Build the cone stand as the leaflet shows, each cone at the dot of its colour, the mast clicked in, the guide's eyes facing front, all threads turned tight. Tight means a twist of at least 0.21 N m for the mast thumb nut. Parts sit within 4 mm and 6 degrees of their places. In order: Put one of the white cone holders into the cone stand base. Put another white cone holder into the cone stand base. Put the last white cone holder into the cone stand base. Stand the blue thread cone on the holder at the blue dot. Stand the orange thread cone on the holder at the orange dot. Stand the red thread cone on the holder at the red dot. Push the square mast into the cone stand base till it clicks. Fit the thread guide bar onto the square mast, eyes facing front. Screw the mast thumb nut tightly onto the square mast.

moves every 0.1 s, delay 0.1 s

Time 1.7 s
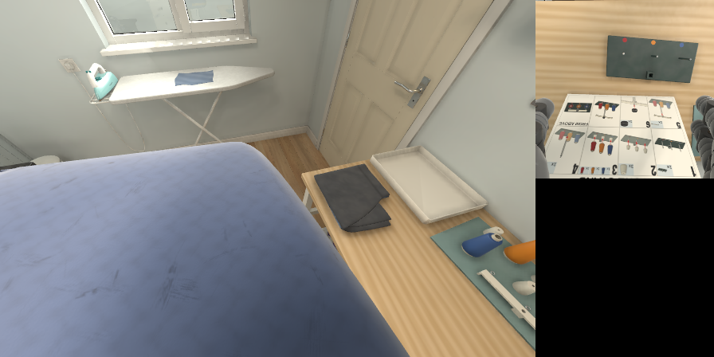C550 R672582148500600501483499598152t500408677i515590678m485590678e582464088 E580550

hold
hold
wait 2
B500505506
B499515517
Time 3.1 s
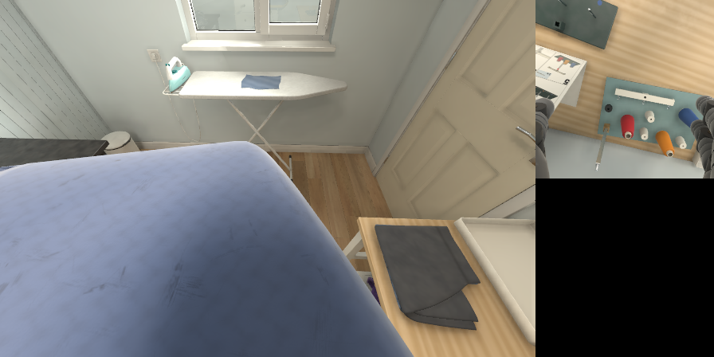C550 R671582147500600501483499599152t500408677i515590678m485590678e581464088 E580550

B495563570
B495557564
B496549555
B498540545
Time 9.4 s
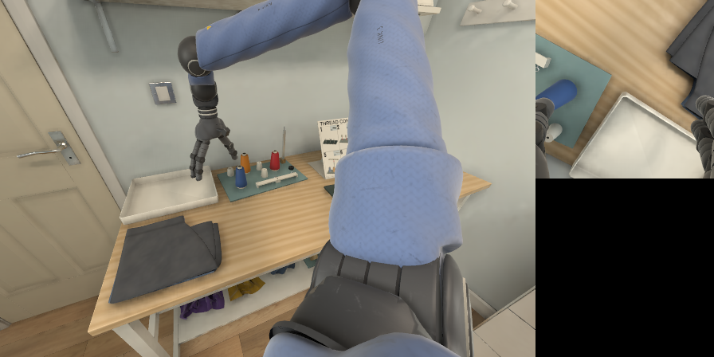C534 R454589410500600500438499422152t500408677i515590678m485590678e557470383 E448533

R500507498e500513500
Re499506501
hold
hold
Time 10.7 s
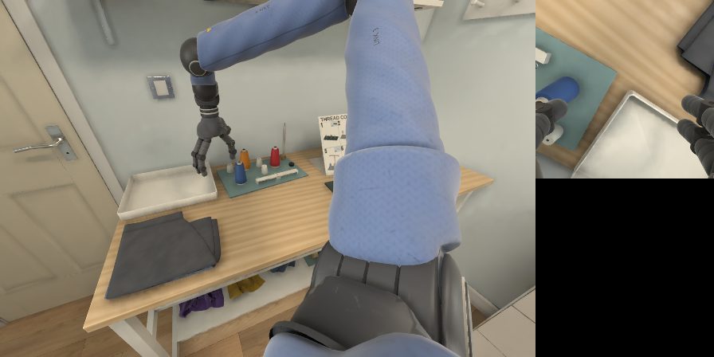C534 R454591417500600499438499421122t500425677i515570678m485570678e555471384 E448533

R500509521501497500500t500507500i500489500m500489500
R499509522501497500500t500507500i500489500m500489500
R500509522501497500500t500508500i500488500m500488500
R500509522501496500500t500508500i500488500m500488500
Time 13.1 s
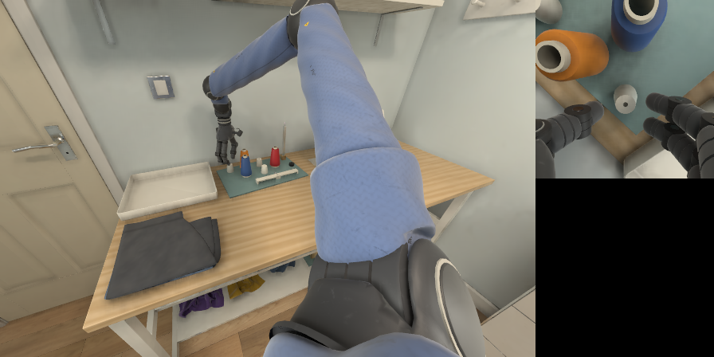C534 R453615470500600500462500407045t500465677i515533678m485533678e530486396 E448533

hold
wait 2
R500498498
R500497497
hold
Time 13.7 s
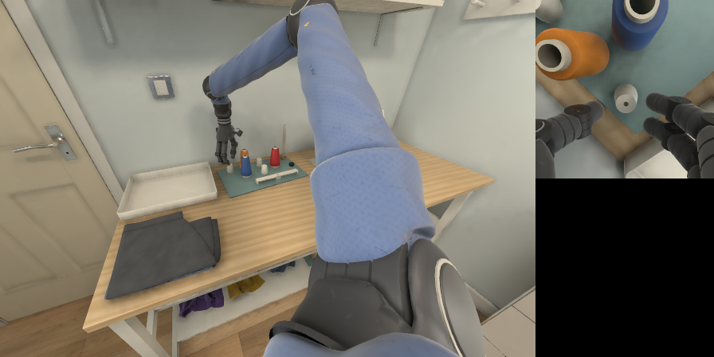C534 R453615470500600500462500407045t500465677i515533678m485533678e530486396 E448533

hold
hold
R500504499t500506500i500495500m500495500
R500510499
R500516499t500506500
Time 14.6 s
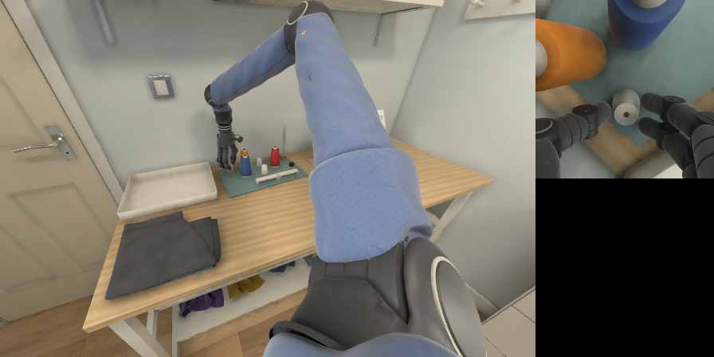C534 R453624470500600500462500407028t500475677i515525678m485525678e529491398 E448533

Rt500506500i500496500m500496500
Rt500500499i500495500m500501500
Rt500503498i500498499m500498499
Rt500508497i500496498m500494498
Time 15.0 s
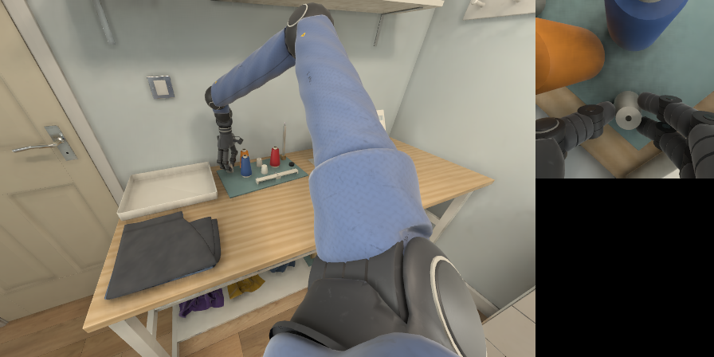C534 R453625470500600500462500407023t500477677i515523678m485524678e529491399 E448533

R500497499t500510497i500496498
R501487498i500495498
R502475496m500494498
R507462489i500494498m500493498
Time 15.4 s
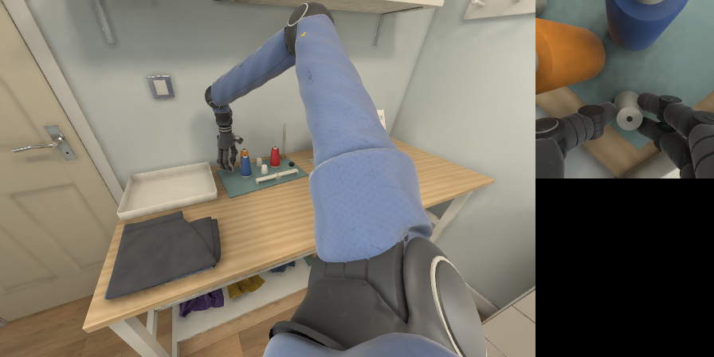C534 R453622470500600500462500407021t500480676i515523678m485524678e530488397 E448533

R514455483500500499500
R525457481e528481488
R537465481499499499500t500509497i500493498m500492498
R550477483499498500500t500510496i500492497m500491497
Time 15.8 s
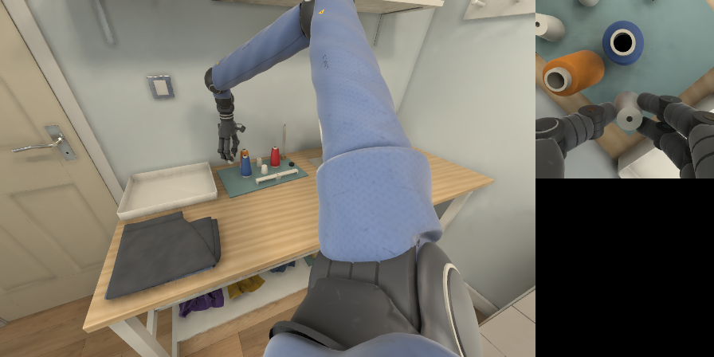C534 R461605464500600501463501407021t500480676i515523677m485523678e544479391 E448533

R558484483499498500500
R562491482499498499500i500492498
R561495482499498499500t500510496
R558498483499498499500
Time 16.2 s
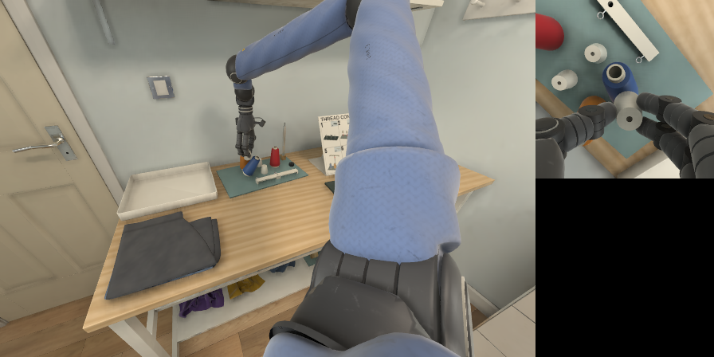C534 R485599457499600501466500406020t500480676i515522677m485523678e570477385 E448533

R555499484499498499500
R554499483499498499500e539500483
R554498483499498499500e536497480
R553497484500498499500
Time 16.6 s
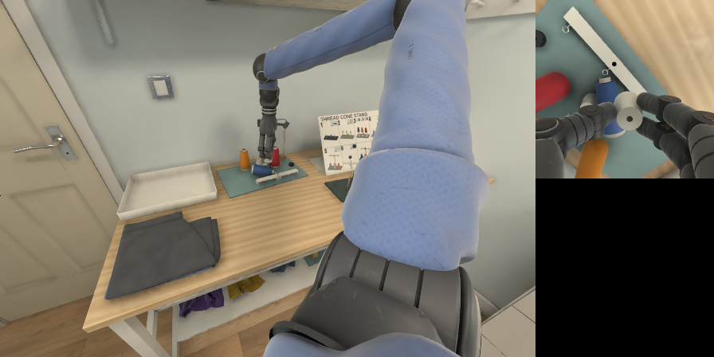C534 R509599450498600500469499405020t500480676i515522678m485523678e590477376 E448533

R552498484500498499500
R553498483499497499500
R553497484499497499500
R554496483499498499500
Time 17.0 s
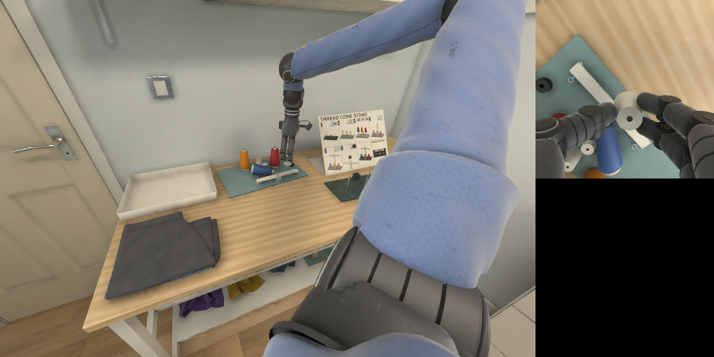C534 R534599443498600500473499404020t500480676i515522678m485523678e608478365 E448533

R556495482499498499500
R559495481500497499500e525491466
R562495480500497499500
R564495478
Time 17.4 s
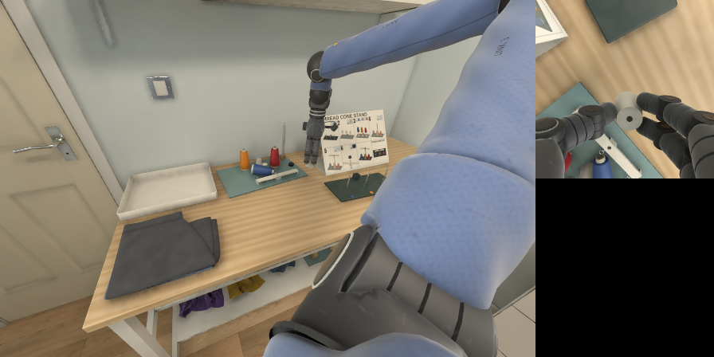C534 R556598437498600500476499403020t500480676i515522678m485523678e621474348 E448533

R562496479499498499500
R560500481
R552505483
R538508487
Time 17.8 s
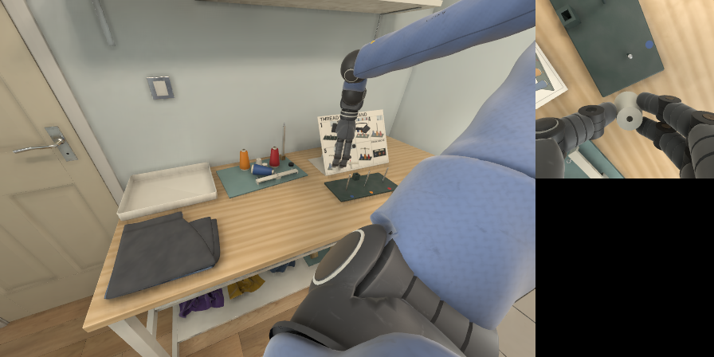C533 R582598429498600499479499402020t500480676i515522678m485523678e629472333 E448533

R523507492
R510503496
hold
hold
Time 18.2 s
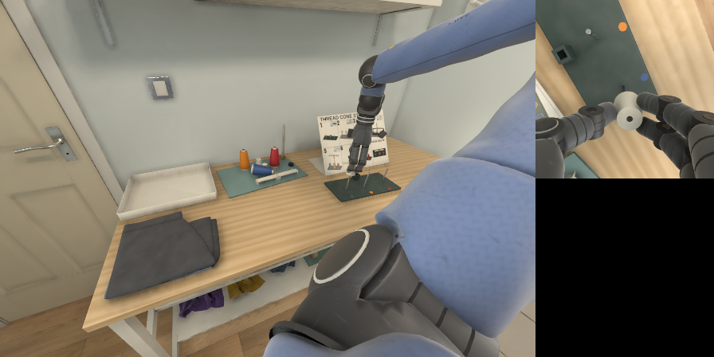C533 R591600426499600499479499402020t500480676i515522678m485523678e631472330 E448533

hold
R500499499
hold
R499499500
R499499500
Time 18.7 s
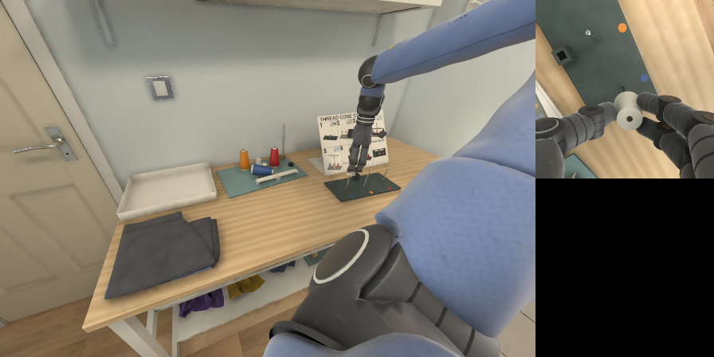C533 R591601426499600499479499402020t500480676i515522678m485523678e631472331 E448533

hold
hold
hold
R500500501
R500501503499499499500
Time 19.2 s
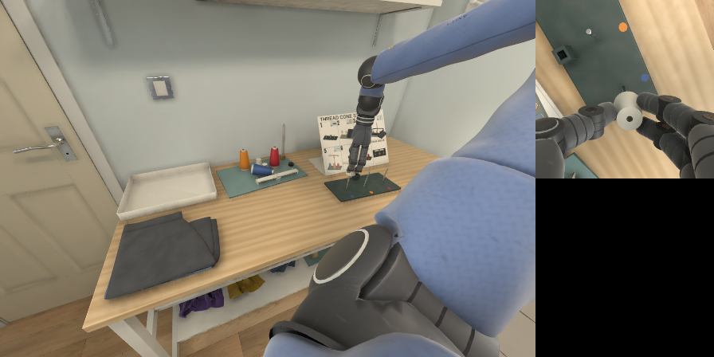C533 R591601427499600499479499402020t500480676i515522678m485523678e631472331 E448533

R500502502
R499503501499500499500
R500504499
R500504499
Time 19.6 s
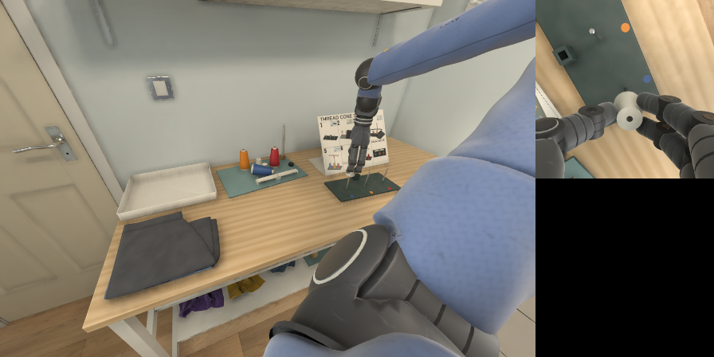C533 R591603427501600497479497402020t500480676i515522678m485523678e629473334 E448533

R500502499
hold
R500499499
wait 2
R499509499
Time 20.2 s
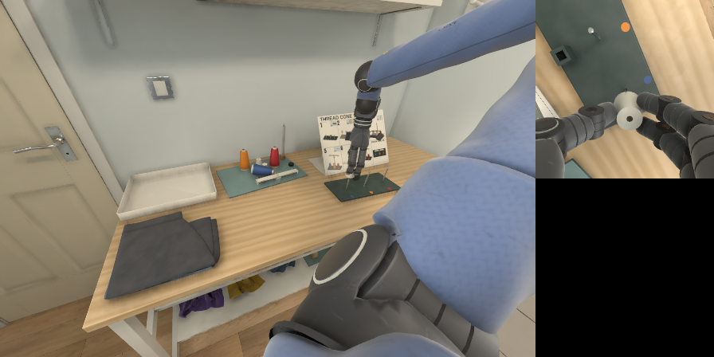C533 R591604428501600497479497402020t500480676i515522678m485523678e630473335 E448533

R499521498
R500533499
R500538499
R500532499
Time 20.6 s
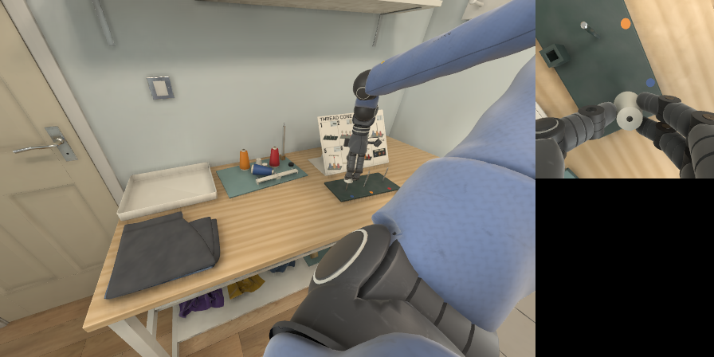C533 R591615428501600497479497402020t500480676i515522678m485523678e632480340 E448533

R499522498
R499509498
hold
hold
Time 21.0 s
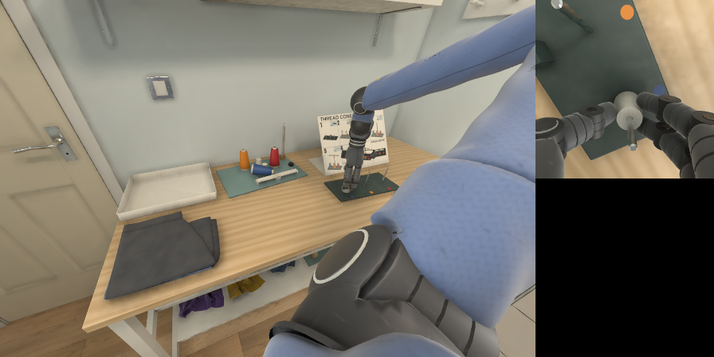C534 R590623427501600497479497402020t500480676i515522678m485523678e632483342 E448533

R500498499t500505499i500496499m500495499
Rt500501500i500501500m500500501
R500497499t500499500i500502500m500502500
Rt500498500i500503500m500503500
R500497499t500496499i500504499m500504499
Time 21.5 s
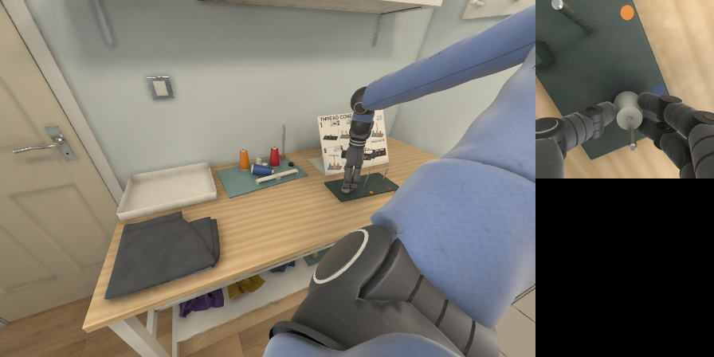C533 R591623427501600497479497402023t500478677i515524678m485525678e632482342 E448533

R500495499t500490500i500508500m500508500
R498488499t500488500i500508500m500508500
R493481500m500505500
R483478503m500502500
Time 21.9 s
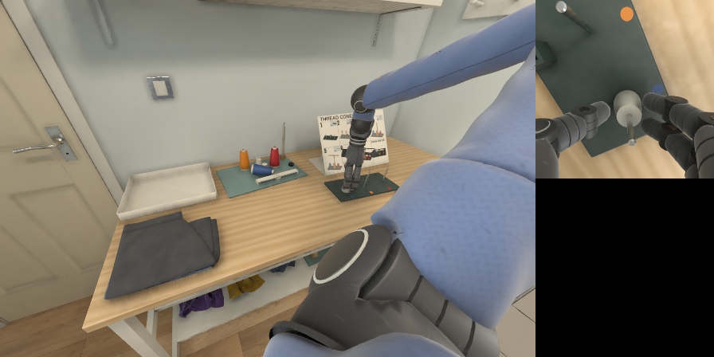C534 R590620427501600497479497402041t500468676i515531678m485532678e632480341 E448533

R473479506
R462485510500499500500
R455491515501497500500
R452495517501497500500
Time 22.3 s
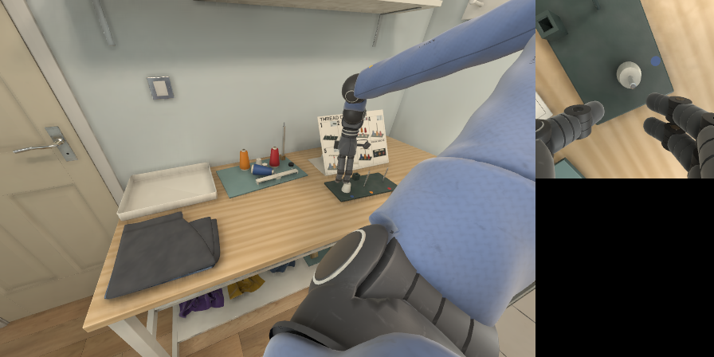C533 R577613431501600498480498402045t500465676i515533678m485533678e627480347 E448533

R451496518500497501500
R451497518500497501500
R452498518501497501500
R452499517501497500500
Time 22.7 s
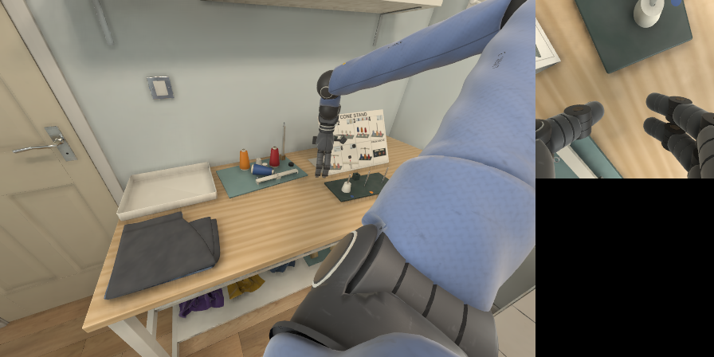C534 R556612439501600498485498401045t500465676i515533678m485533678e618485362 E448533

R452498517501497500500
R454498517501497501500
R457499515501497501500e478516529
R459498515501497501500e476514527
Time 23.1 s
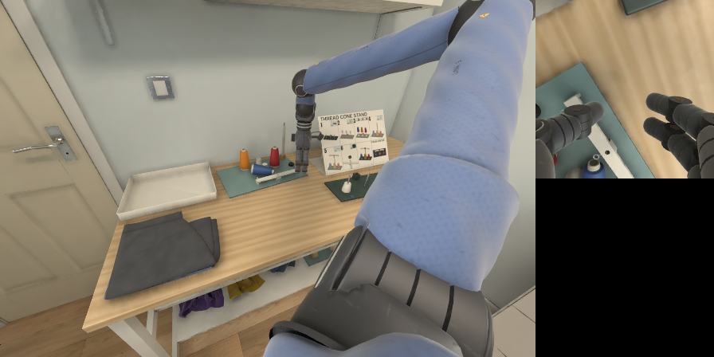C534 R536612447501600499489499401045t500465676i515533678m485533678e607490375 E448533

R459499515501497501500
R460499515501497501500
R460499516
R461499516501498501500
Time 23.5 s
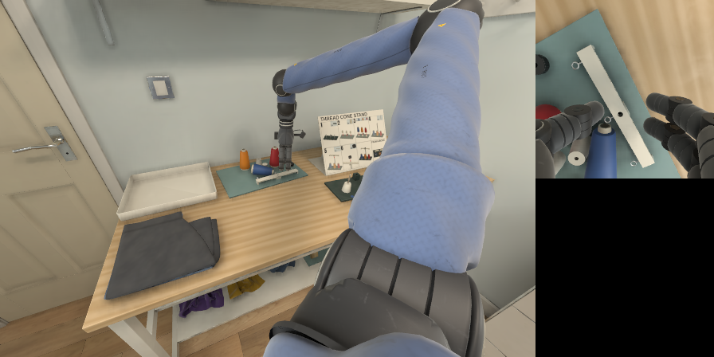C534 R518612454501600499493499400045t500465676i515533678m485533678e592490384 E448533

R462501519501498501500e457494516
R463503522501498501500e453492515
R469503522
R479503519
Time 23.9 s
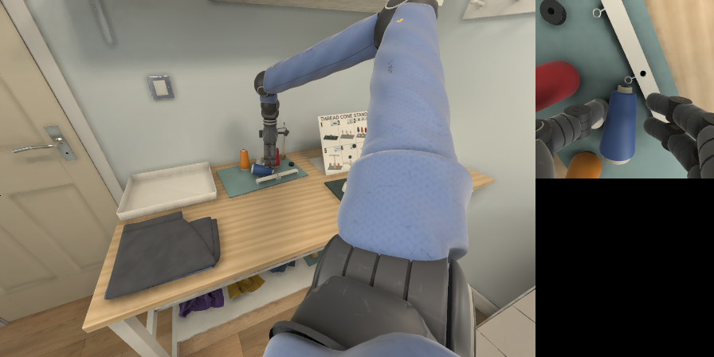C534 R501614463501600499496499400045t500465676i515533678m485533678e573487390 E448533

R489502512
hold
hold
hold
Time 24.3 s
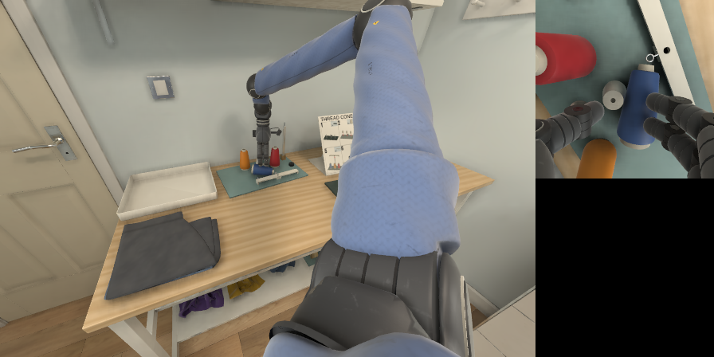C534 R497616467500600499496499400045t500465676i515533678m485533678e569487392 E448533

R500498498501500500500
hold
R500496499
R501490499
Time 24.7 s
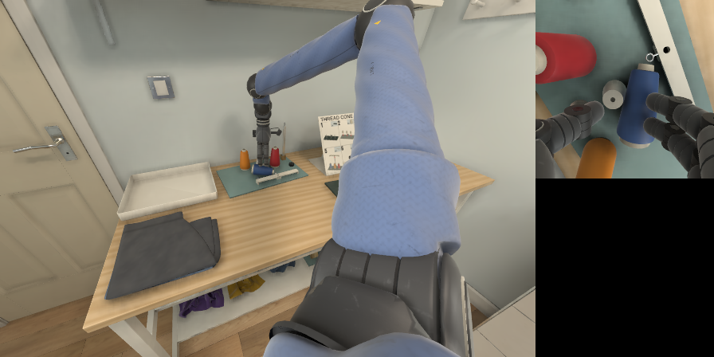C534 R497615467500600500496500400045t500465676i515533678m485533678e570487391 E448533

R501487500
R502491504
R502499508
R503506509
